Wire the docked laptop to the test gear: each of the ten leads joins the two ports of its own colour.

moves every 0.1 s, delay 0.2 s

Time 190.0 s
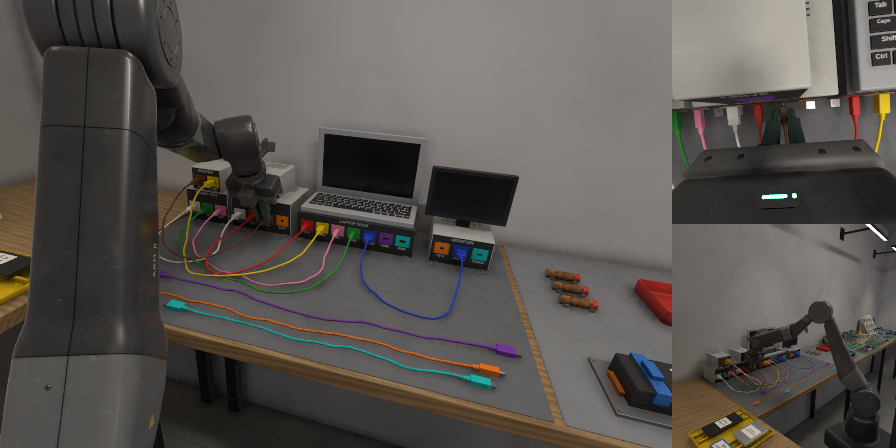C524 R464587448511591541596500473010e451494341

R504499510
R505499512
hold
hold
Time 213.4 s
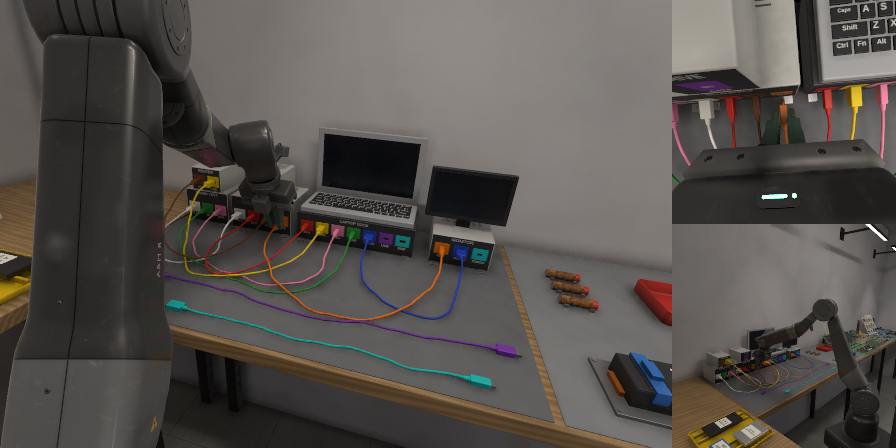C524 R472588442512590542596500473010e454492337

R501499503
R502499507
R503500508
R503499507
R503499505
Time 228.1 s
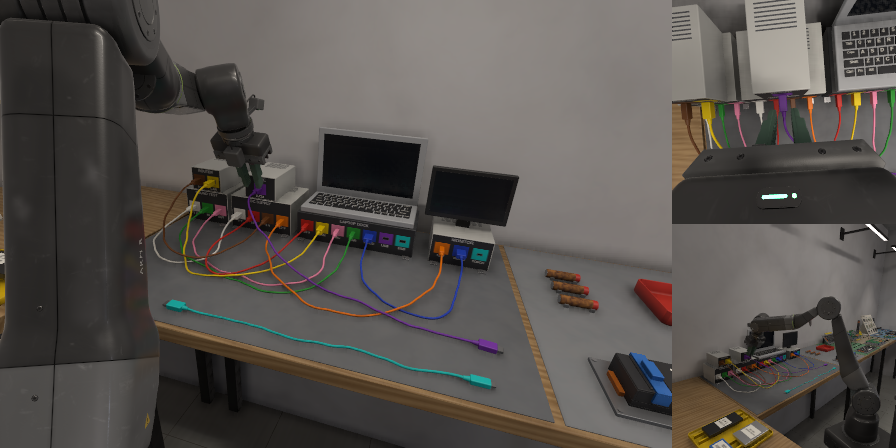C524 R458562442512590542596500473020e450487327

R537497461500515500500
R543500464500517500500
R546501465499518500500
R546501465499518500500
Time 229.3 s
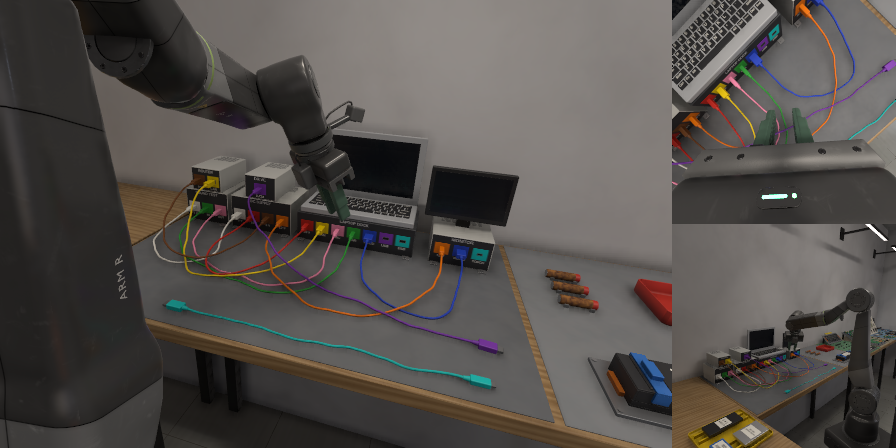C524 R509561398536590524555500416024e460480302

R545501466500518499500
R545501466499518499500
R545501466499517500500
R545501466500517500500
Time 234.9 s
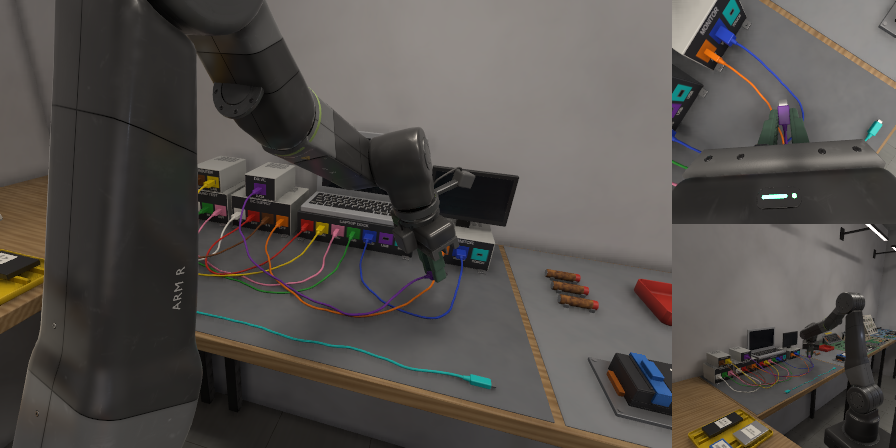C524 R548581387539590519546499411016e474484314

R484498526500481500500
R484497526500481500500
R484498527500482500500
R483498527501482500500
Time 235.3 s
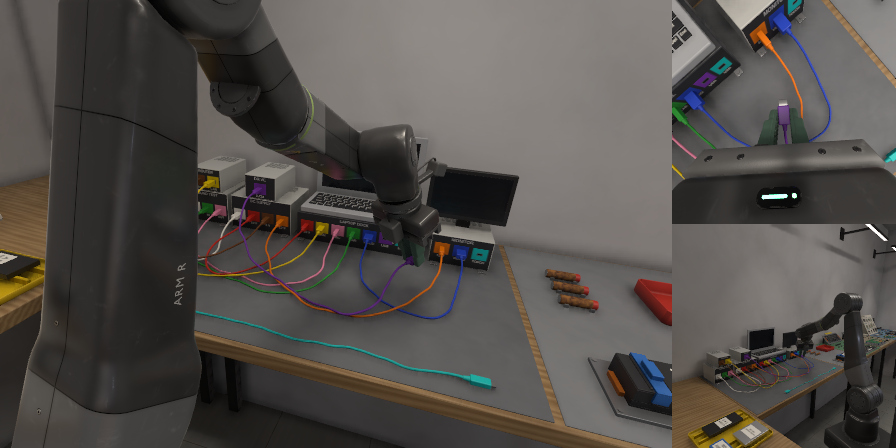C524 R541581399532590529569500427016e473484317

R484498526501482500500
R484498526500481500500
R487503526500481501500
R491509525500482501500
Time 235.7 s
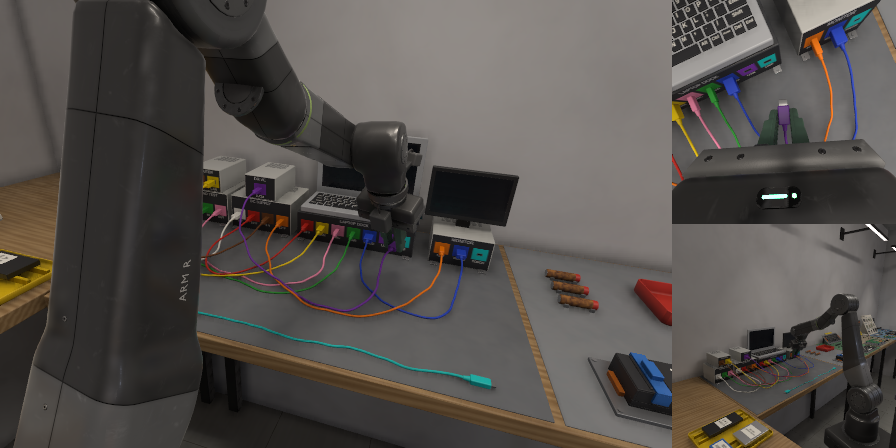C524 R535580409524590537584500446016e473485320

R497516523500485500500
R502519520501488500500
R505514517501493500500
R505505514500497500500
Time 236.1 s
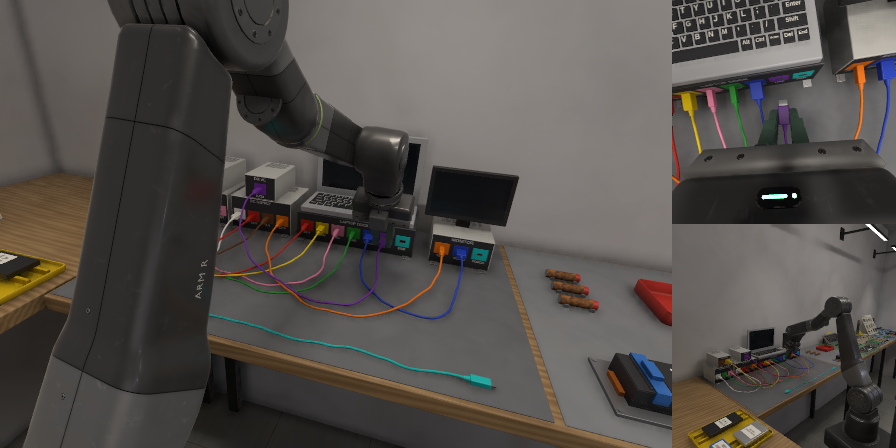C524 R532587421513590541596500471016e477490330

R502500508
hold
hold
hold
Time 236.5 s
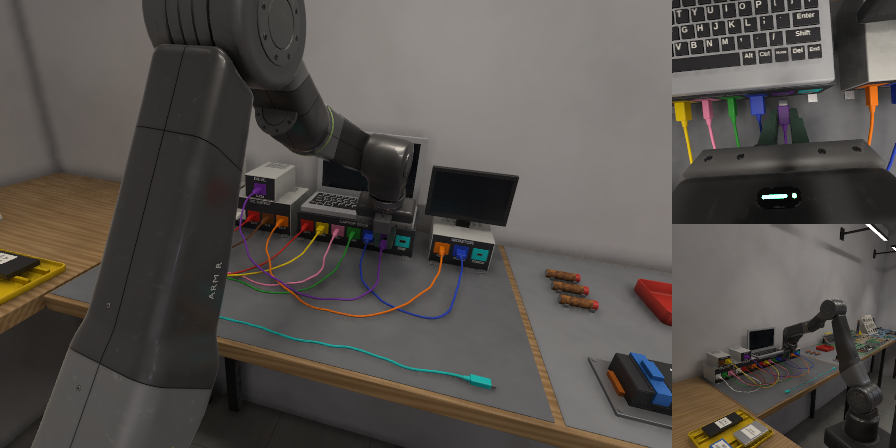C524 R533588426511590541596500473016e479492334

R502499503
R503499507
R503500509
R502499508
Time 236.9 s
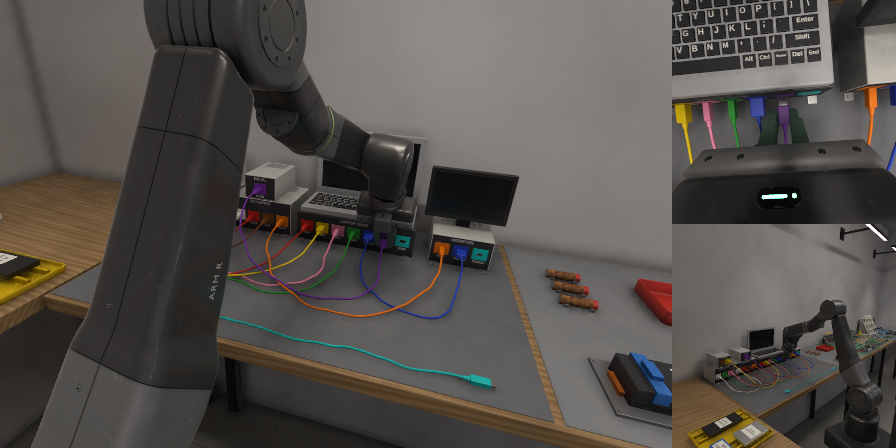C524 R534588427511590542596500473016e479493335

hold
R501499503
hold
hold
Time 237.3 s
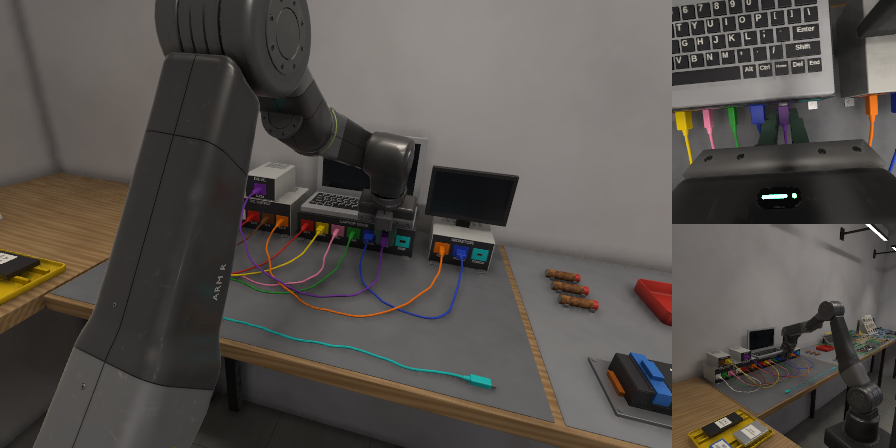C524 R534588429511591541596500473016e480494336

R502499505
R502499508
R503499510
R502499509502500499500
R503499509
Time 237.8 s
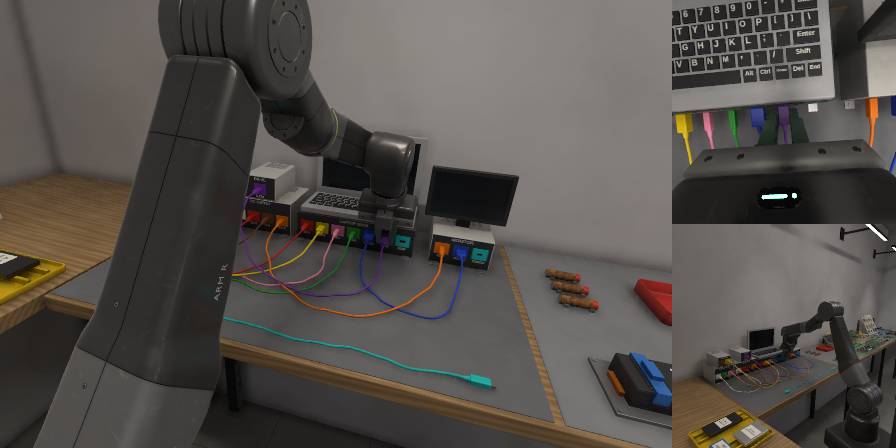C524 R534588430511591540596500473016e480495337

hold
hold
R501499503
R499499499
R499499498
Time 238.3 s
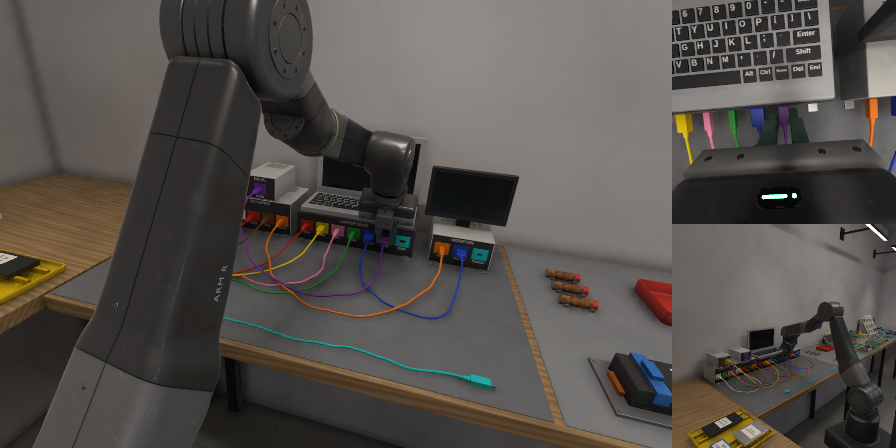C524 R534588430511591540596500473016e480495337

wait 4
R499498498
R499498497
hold
hold
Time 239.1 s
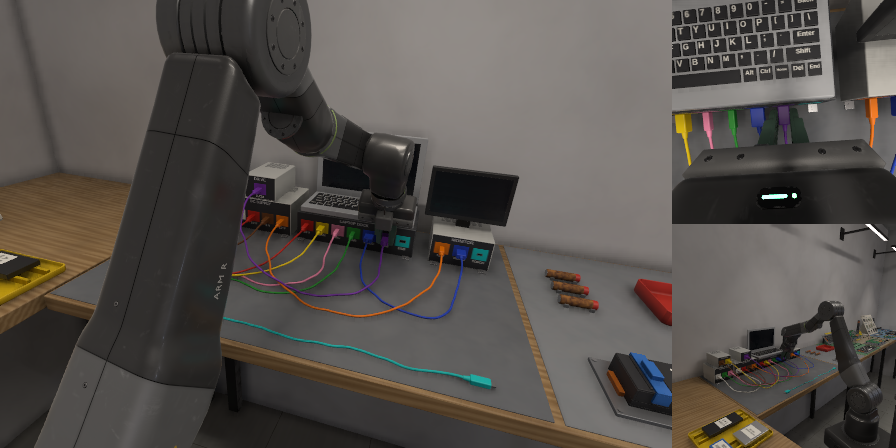C524 R534588430512590542596500473016e480494336

R499498497500500500510
R499498497500500500508
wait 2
R499495496
R498488492
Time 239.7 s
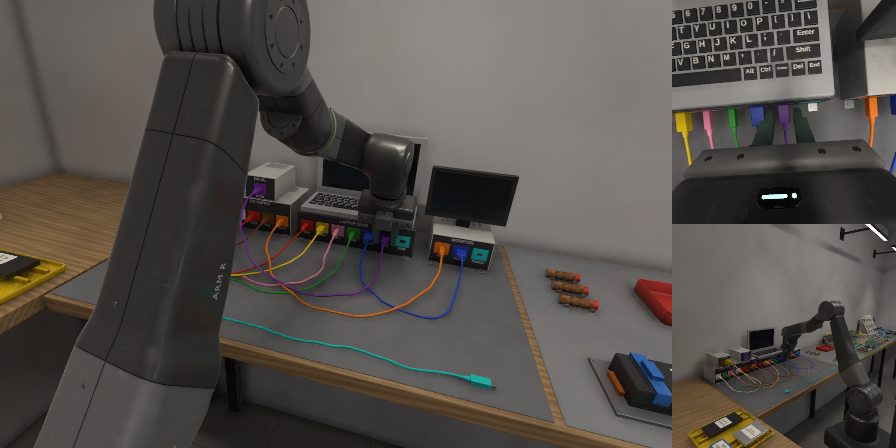C524 R534588429512590542596500473025e480494336

R494480482500500500496
R491477469
R493481461500504500500
R499490460500511500500
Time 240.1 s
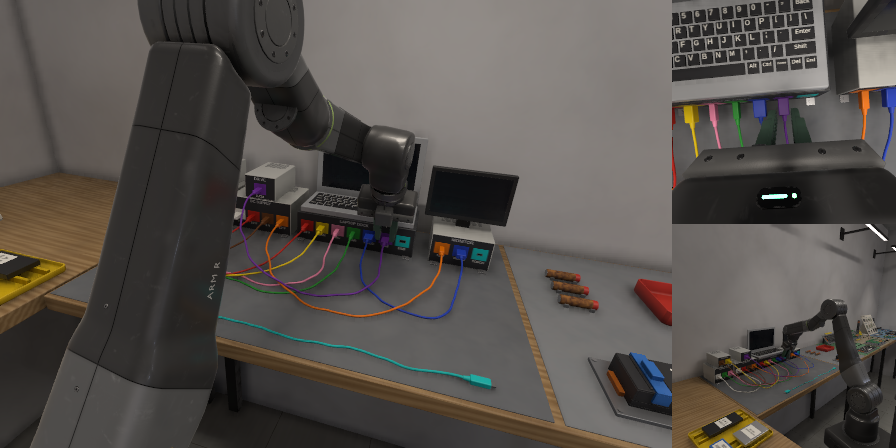C524 R533582423512590542596500473020e476489327

R504497464499516500500
R507500467499518501500
R509500468500519500500
R509500468500519500500
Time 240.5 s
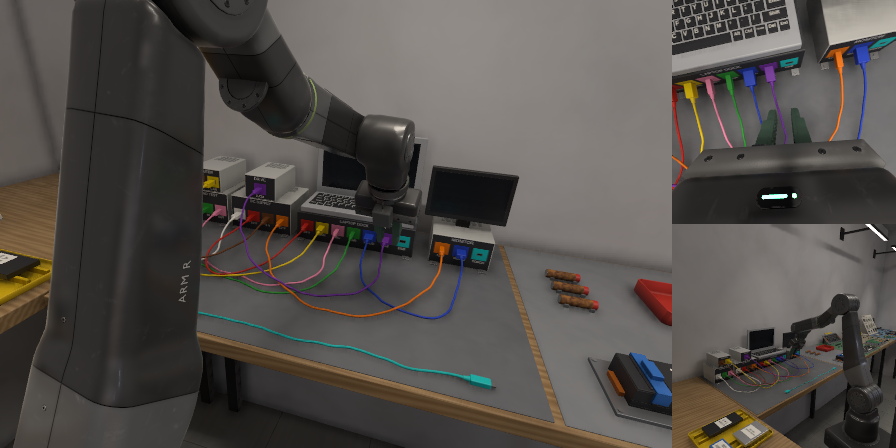C524 R533578407519590539590500457020e472484316

R508500468500518500500
R509500469500518500500
R509500469500519500500
R509500469499519500500
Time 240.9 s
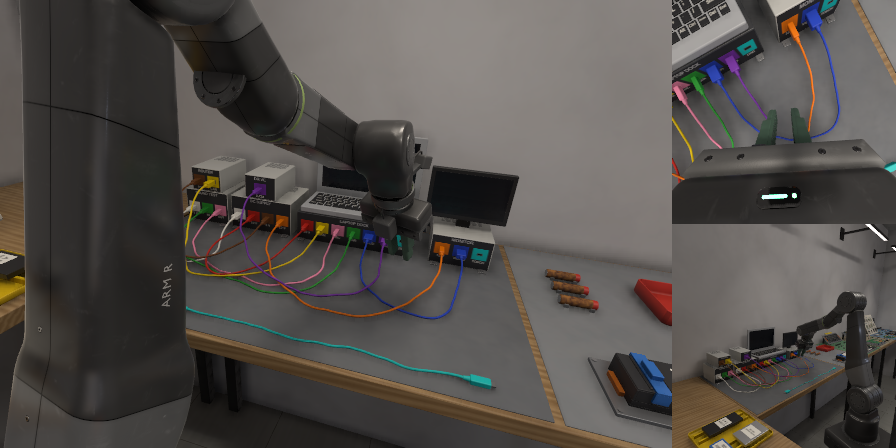C524 R538578393529590533574501433020e470482310

R508501468499518500500
R508501468500518500500
R509500469500519500500
R509500469500519500500
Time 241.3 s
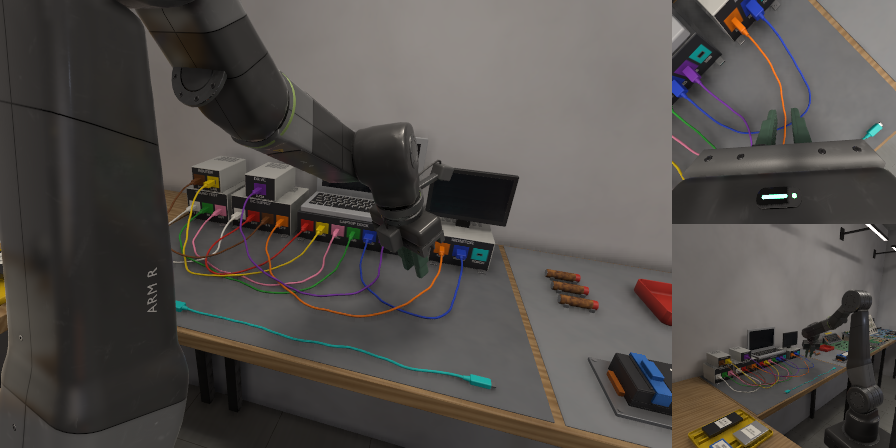C524 R542579380537590523553500415020e468481304

R509500469500518500500
R509500468499518500500
R508501469499518500500
R508501469500519499500
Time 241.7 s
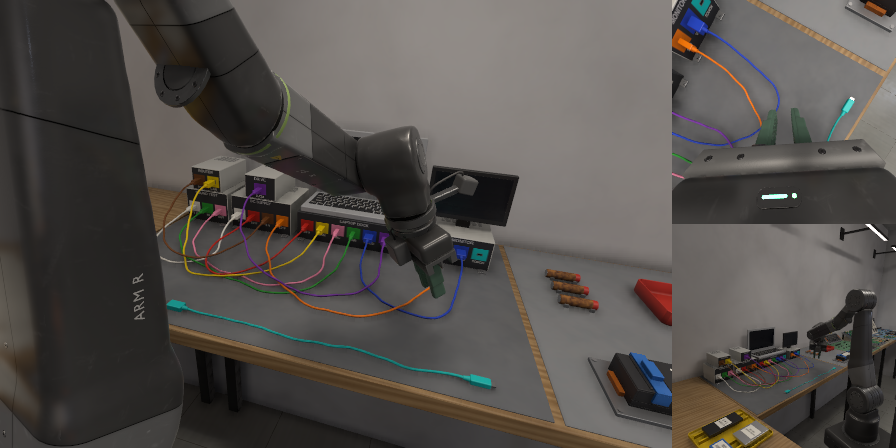C524 R547579366541590512527501404020e468480301

R509501469500519499500
R509502469500518500500
R508504471500518500500
R508505472499517500500
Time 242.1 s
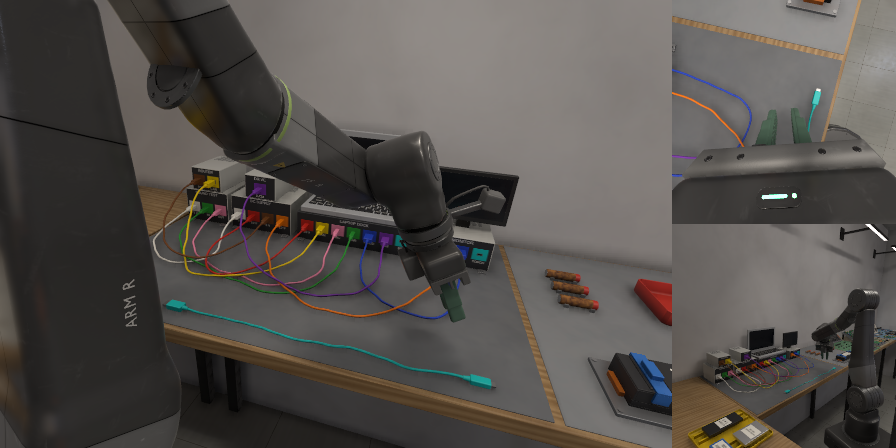C524 R550579354544590501502500400020e468480299

R506506477499514500500
R504505484500510500500
R502502490500506500500
hold
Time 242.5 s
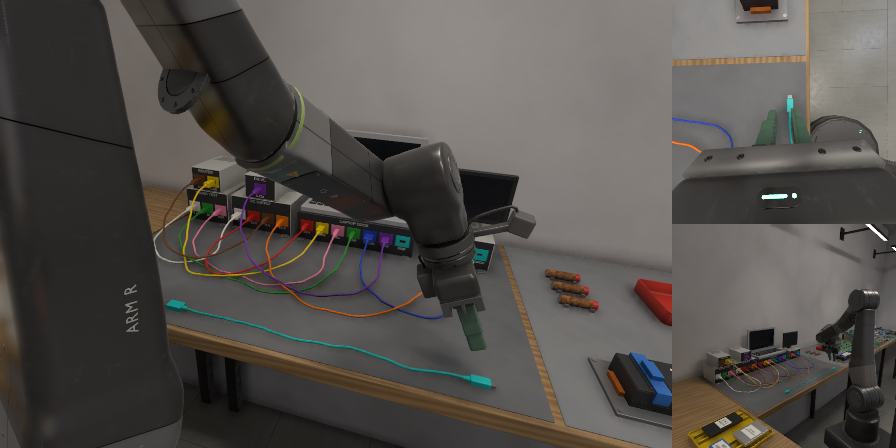C524 R554582342542590490476500403020e470480300

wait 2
R500500500
hold
R500501501
hold
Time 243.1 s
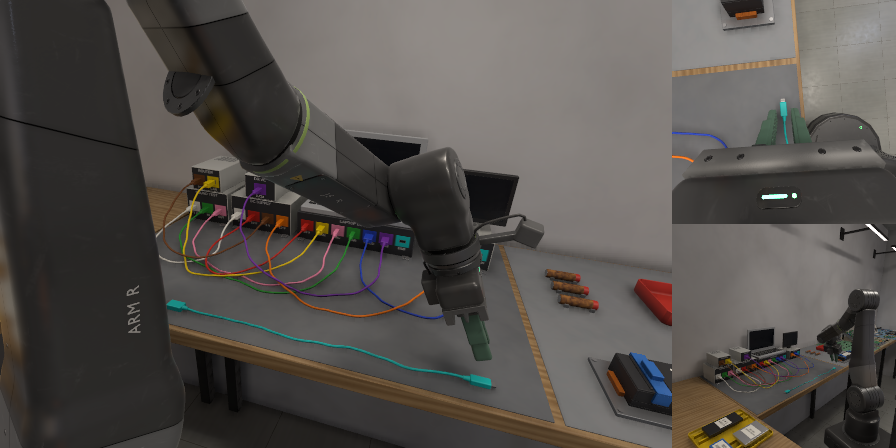C524 R555582340542590488472500404020e470480300

R500500501
hold
hold
R501509499500501500500
R503519499500502500500
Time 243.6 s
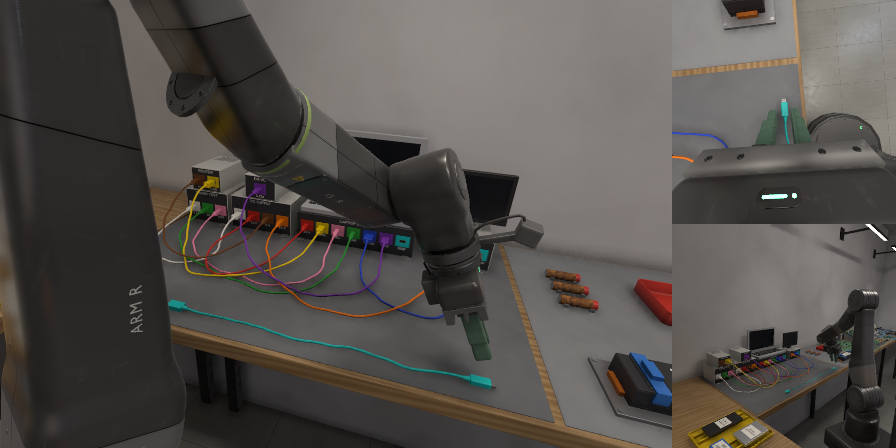C524 R555583341542590488472500404020e470480300

R504524499
R504524498
R503520498
R501515499
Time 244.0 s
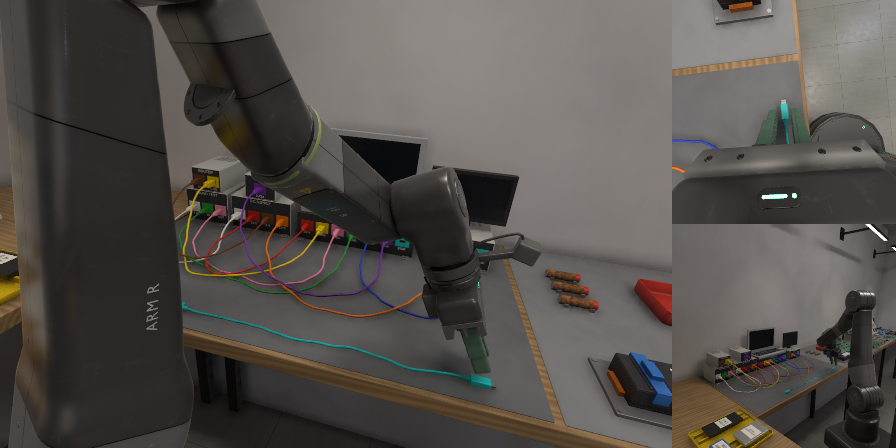C524 R556590341541590487471500404020e474482304

R499507500
R499502500
hold
R500500499500500500480
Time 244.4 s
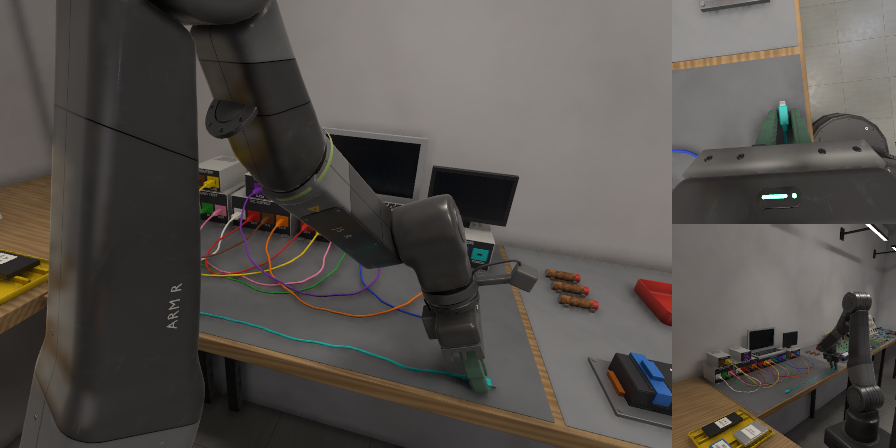C524 R557596340541590487471500404020e478483307

hold
hold
hold
hold
hold
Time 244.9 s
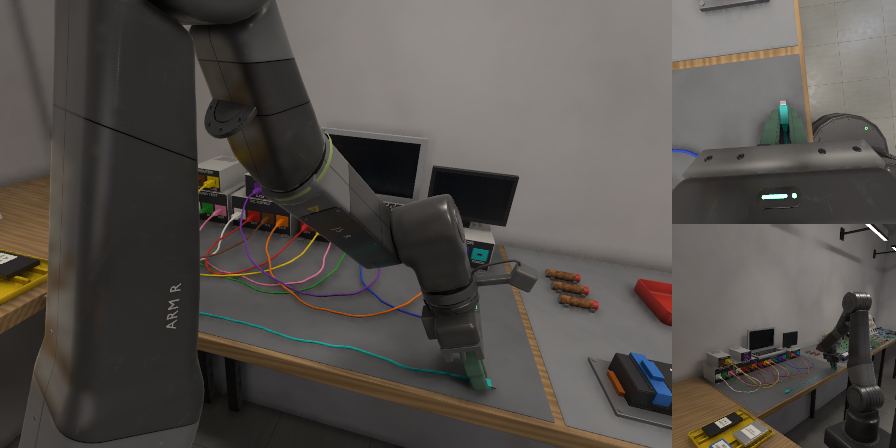C524 R557596340541590487471500404012e478483307

R500490500500497500500
R500478501500493500500
R501470504500488500500
R503469509500484500500
R507477518500482500500
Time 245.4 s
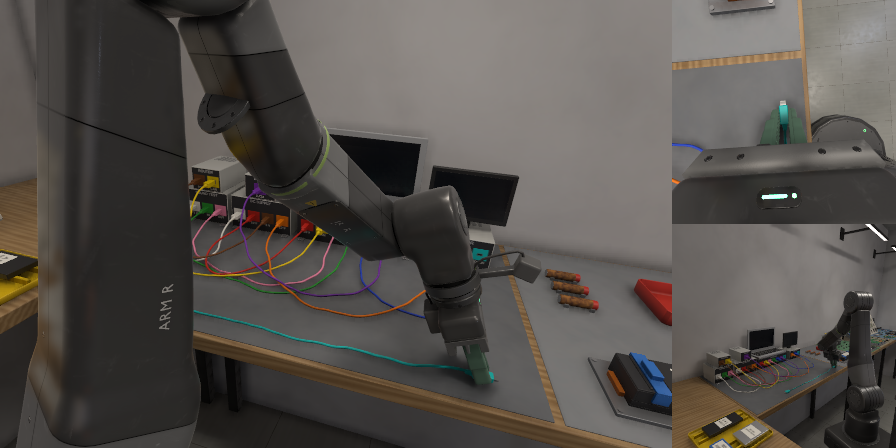C524 R557590341542590490478500402012e473481303

R509489525500481500500
R511496529500481499500
R512498530500481499500
R512498530500481500500
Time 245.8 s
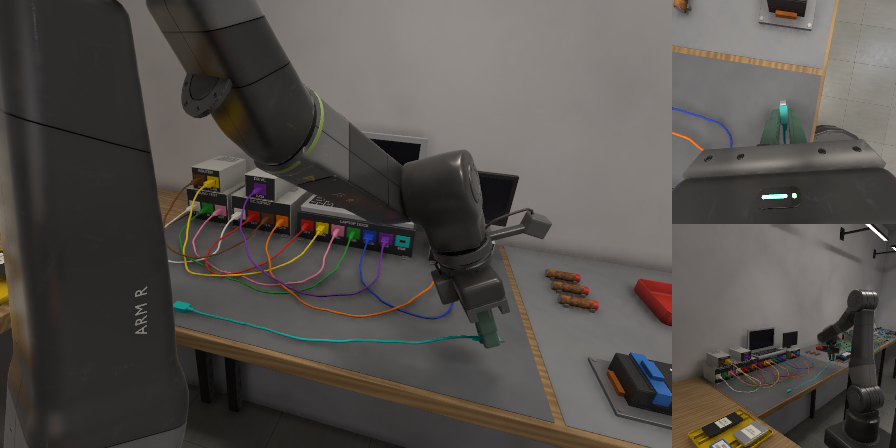C524 R560582349543590502505500400012e473481302

R512498531501481500500
R512498530501481500500
R512498530500481500500
R512498530500481500500
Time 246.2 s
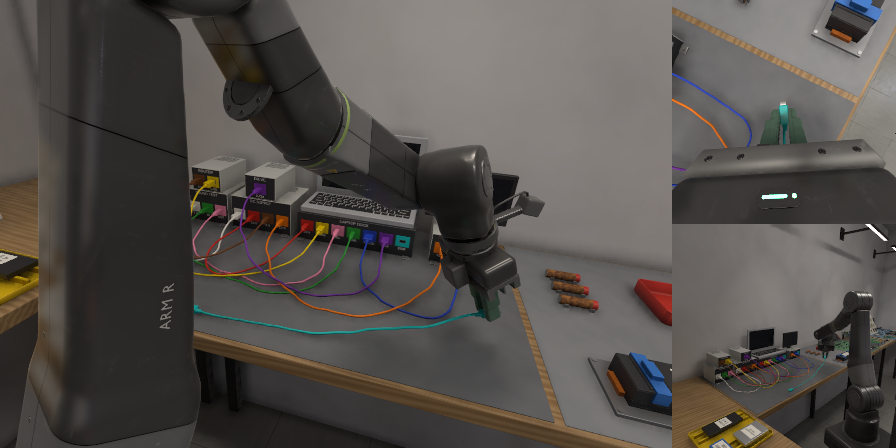C524 R566582363541590515534500406012e478483308

R511498530500481500500
R511497530501481500500
R512497530501481500500
R512498530500481500500
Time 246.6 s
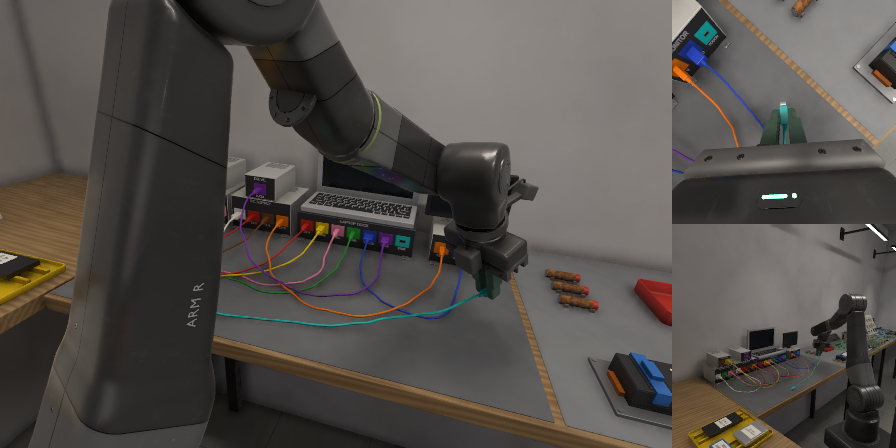C524 R571581377535590525559500419012e485486315

R511498530500481499500
R511497530500481499500
R511498530501481500500
R511502530501481500500
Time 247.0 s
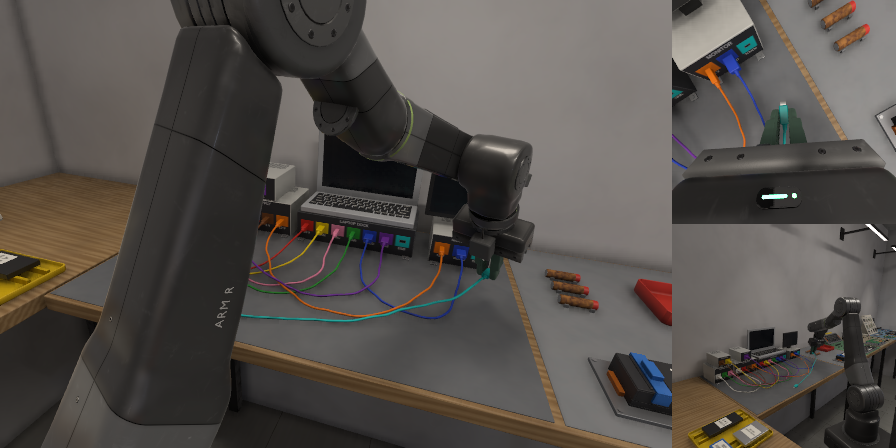C524 R576580391526590534580500440012e492491322

R511507529500482500500
R509515526500484500500
R507520523501487500500
R506514520501493499500
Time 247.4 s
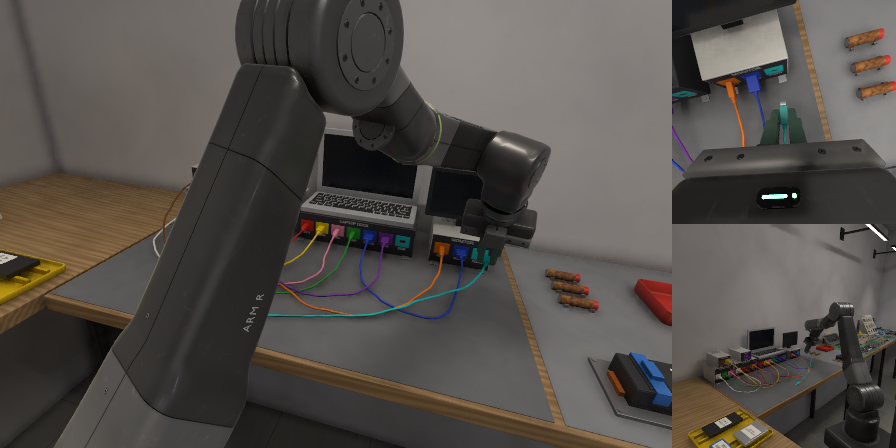C524 R580583404515590540593500464012e501499331

R504505516500497499500
R501500508
R500500502
hold
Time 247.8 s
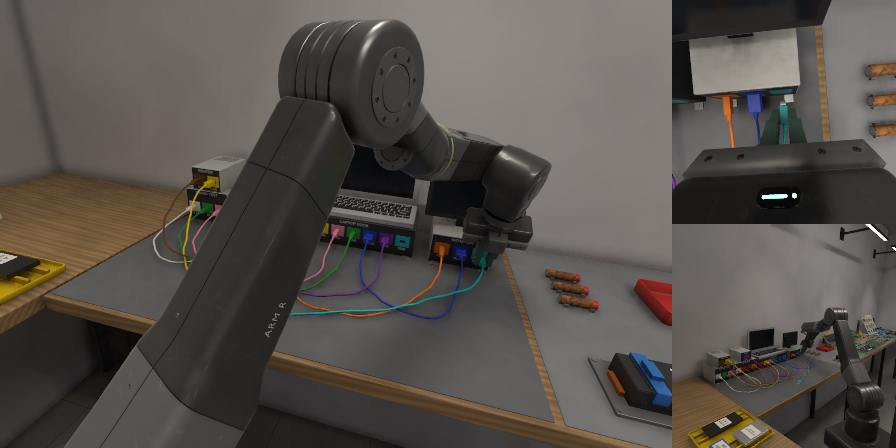C524 R583588412512590542596500474012e505504336

hold
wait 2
R498498499
hold
R499498499
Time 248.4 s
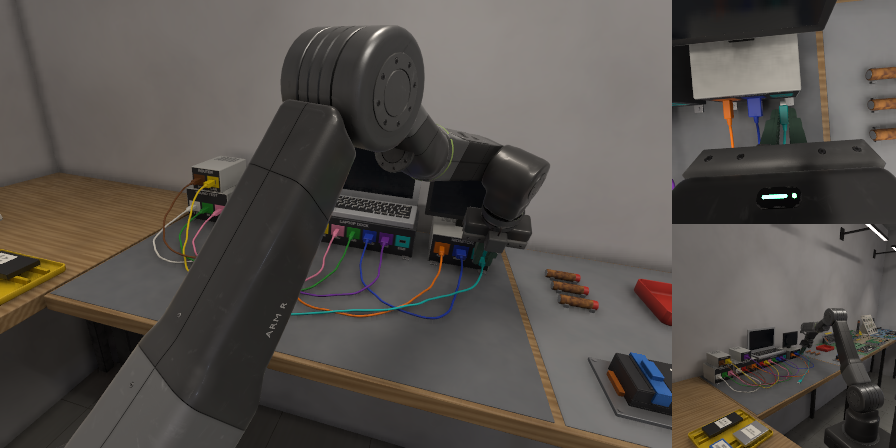C524 R583588412512590542596500474012e505504336

hold
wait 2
R500499504
R501499508
R502499509
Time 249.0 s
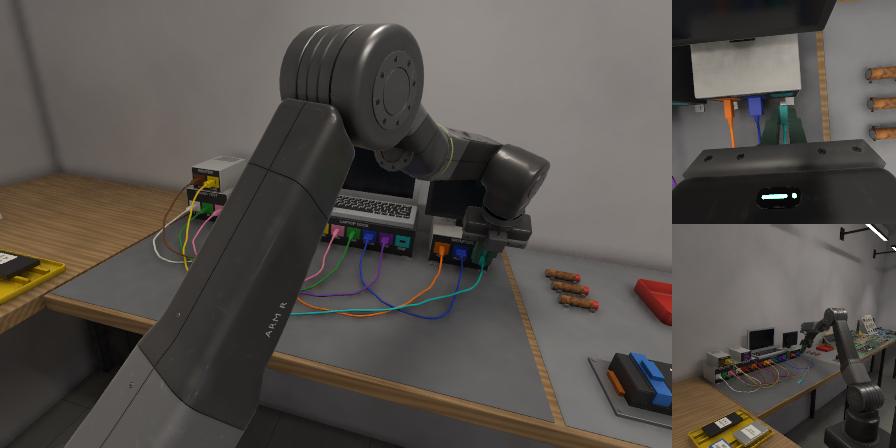C524 R583588412512590542596500473012e505504336

R502499508
hold
hold
hold
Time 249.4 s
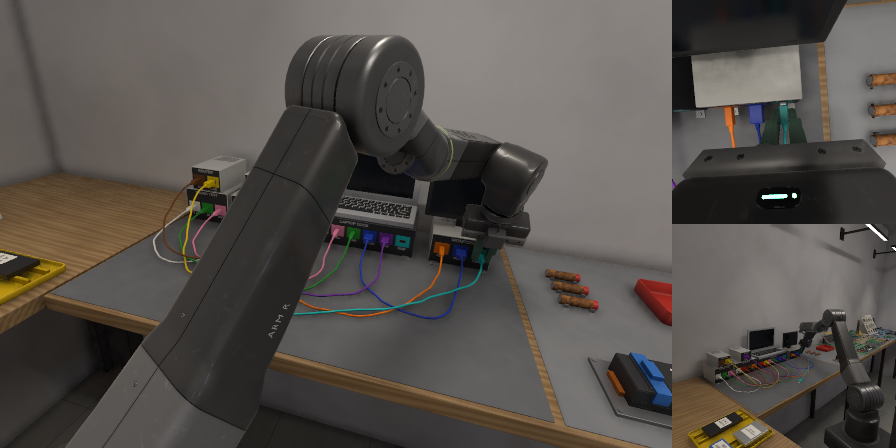C524 R583588415511591541596500474012e506506338

R502499508
R503499511
R502499509
hold
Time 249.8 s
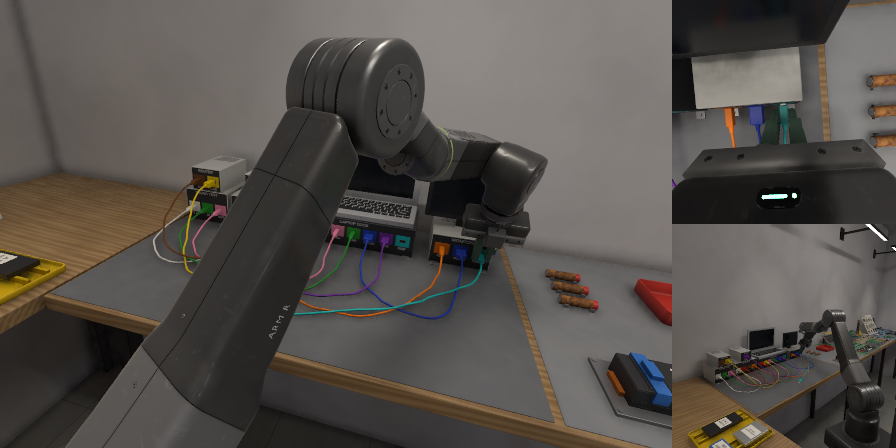C524 R584588416511591541596500474012e506506339

hold
R501499503
R499499498
R499499497
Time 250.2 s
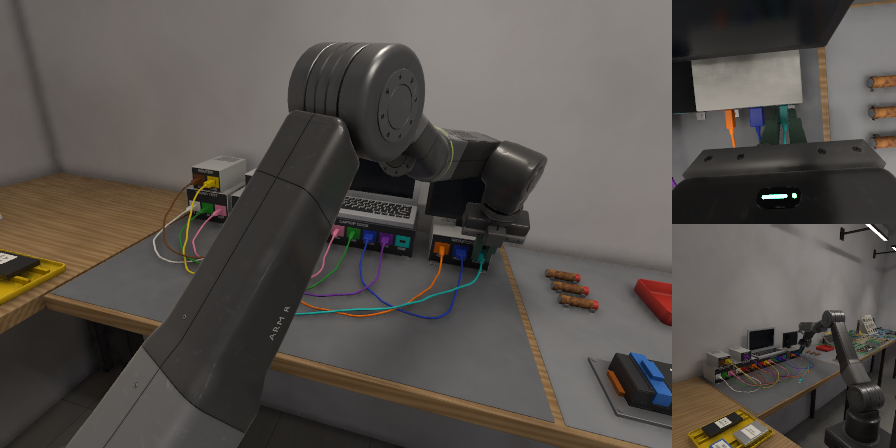C524 R584588416511591540596500474012e506507339

R498499498501500500500
hold
hold
R498499499500500500510
R499499498500500500508
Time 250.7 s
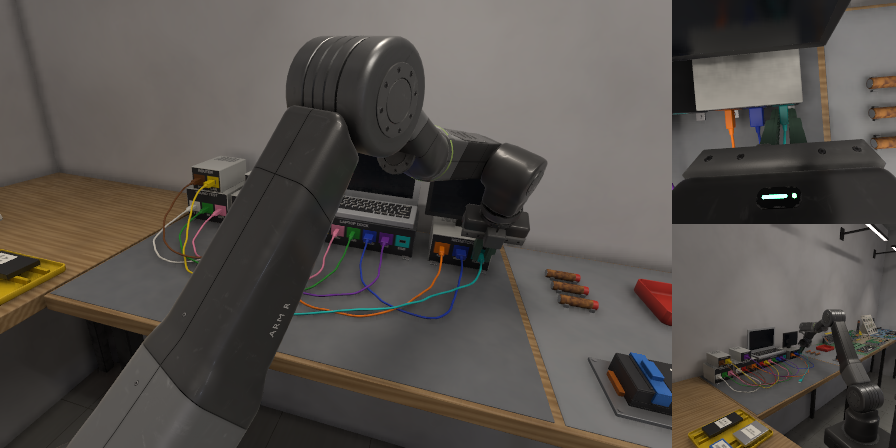C524 R584588416512590542596500473012e506505338

hold
hold
R498494497
R497486492
R493480482500500500504
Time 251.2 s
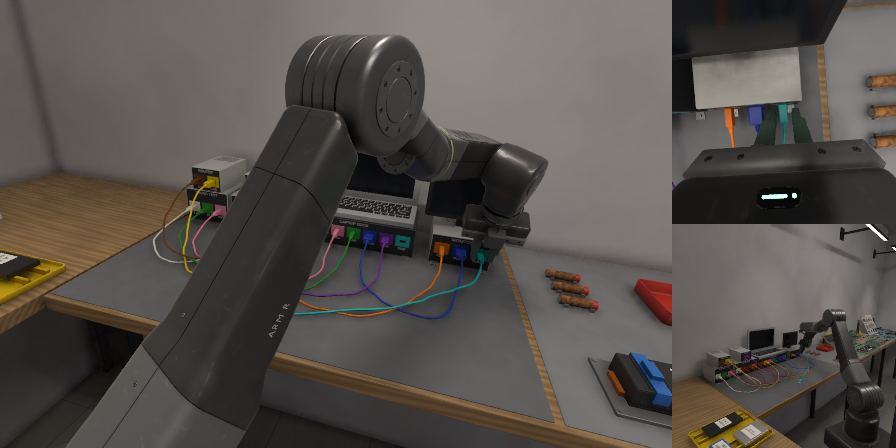C524 R584588415512590542596500473020e506505337

R489477470
R481481467500496500500
R472489473500488500500
R466496482500483500500
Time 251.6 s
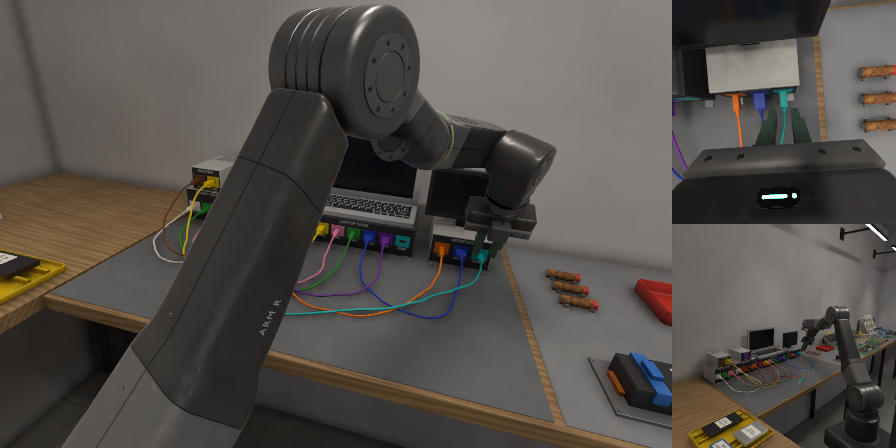C524 R580580406511590542597500474020e500497328

R465499487499482500500
R465500489499482500500
R465500490500481500500
R464500490500481501500
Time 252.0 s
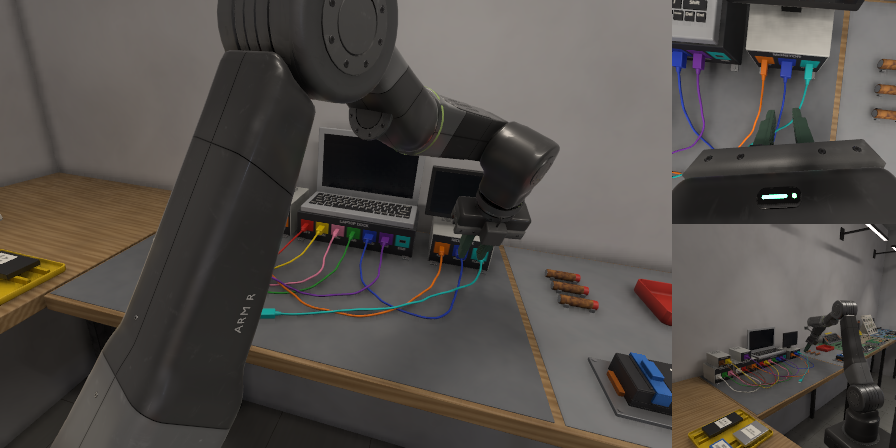C524 R566578398501590543600500498024e493491321

R465500490500482501500
R465500490500482500500
R465499490500481500500
R465499490500481500500
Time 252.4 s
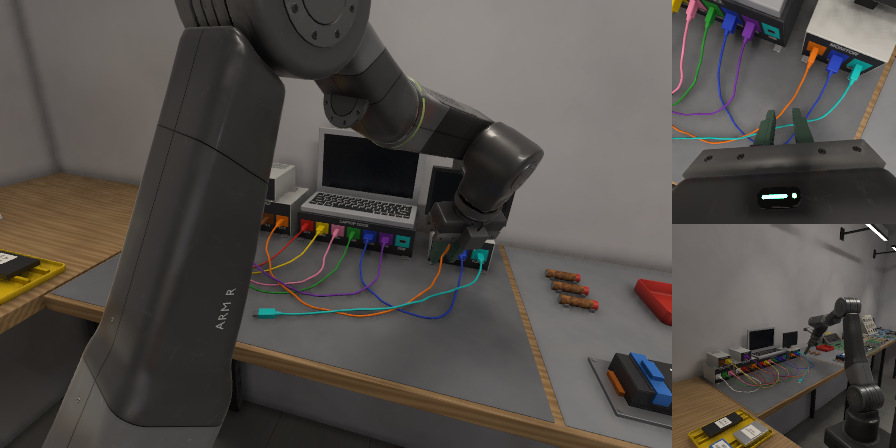C524 R551579393488590542596500526024e488488317

R465500490500481500500
R465500490500482500500
R466500489499482500500
R465500489499481500500
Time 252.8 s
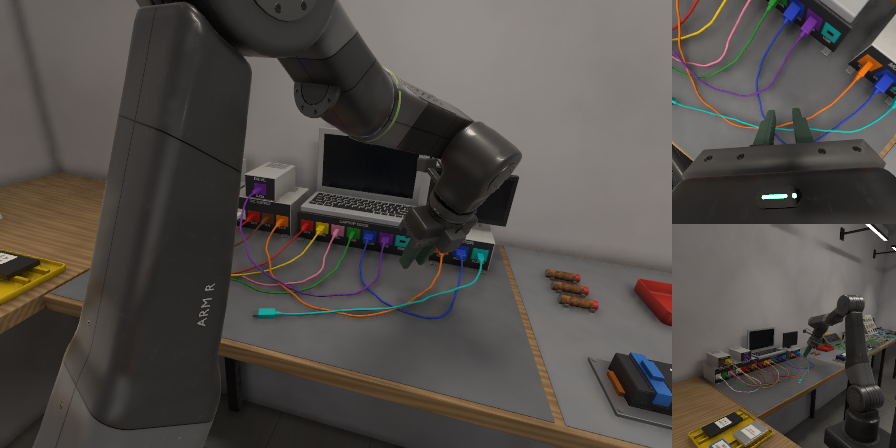C524 R536579388477590537585499553024e482485314

R465500490500481501500
R465500490500482501500
R465500490500482500500
R465500490500481500500
